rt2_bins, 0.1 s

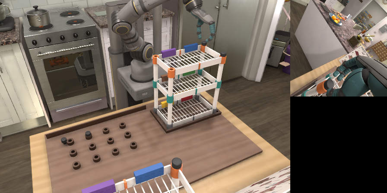R 429 112 313, 0 0 -100, 96 29 0, 27, tips 13 19 104, 20 59 105, 6 59 105. Base. Camera 1145 -474 663, -75 33 -57, 43 90 -3

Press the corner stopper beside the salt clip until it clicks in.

0 128 128 128 127 125 129 189 128 132 128 128 124 128 128 124 128 128 128 128
